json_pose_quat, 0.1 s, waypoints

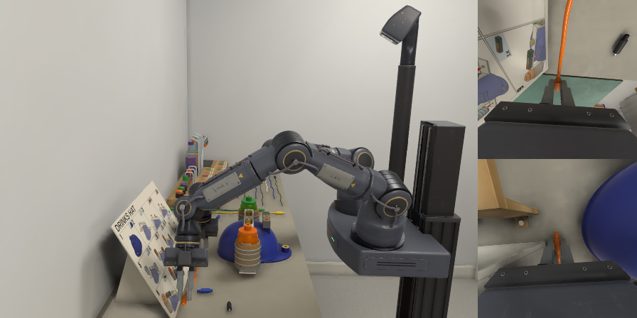R 627 15 14, 0 -18 -98, -100 -1 0, 12. L 619 408 71, -1 44 -90, -100 -3 0, 12. Base. Camera 442 1355 648, 4 -98 -22, -100 -5 2
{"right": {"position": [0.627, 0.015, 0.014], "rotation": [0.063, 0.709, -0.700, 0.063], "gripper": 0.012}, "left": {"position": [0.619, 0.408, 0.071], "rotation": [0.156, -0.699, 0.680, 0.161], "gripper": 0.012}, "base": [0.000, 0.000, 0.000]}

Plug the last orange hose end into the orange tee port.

{"right": {"position": [0.612, 0.018, 0.048], "rotation": [0.033, 0.707, -0.706, 0.031], "gripper": 0.000}, "left": {"position": [0.613, 0.390, 0.102], "rotation": [0.128, -0.695, 0.696, 0.128], "gripper": 0.000}, "base": [0.000, 0.001, 0.001]}
